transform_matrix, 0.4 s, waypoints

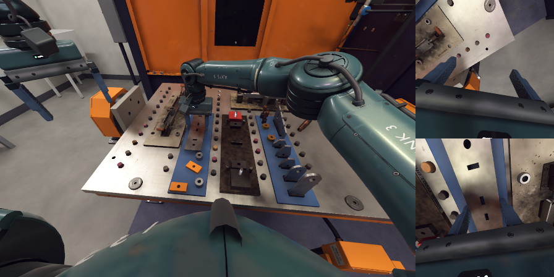R 526 83 26, 0 0 -100, 0 100 0, 58. L 370 334 205, -1 0 -100, -70 72 0, 110. Base. Head 5 45. Camera 110 7 381, 70 6 -71, 9 -100 0
right matrix: -1.000 0.000 0.000 0.526 0.000 1.000 -0.001 0.083 0.000 -0.001 -1.000 0.026; gripper: 0.058
left matrix: -0.718 -0.696 -0.008 0.370 -0.696 0.718 -0.005 0.334 0.009 0.002 -1.000 0.205; gripper: 0.110
base: 0.000 0.000 0.000
head: 0.087 0.785

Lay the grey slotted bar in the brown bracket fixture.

right matrix: -1.000 0.000 0.000 0.525 0.000 1.000 0.000 0.081 0.000 0.000 -1.000 0.037; gripper: 0.048
head: 0.085 0.784
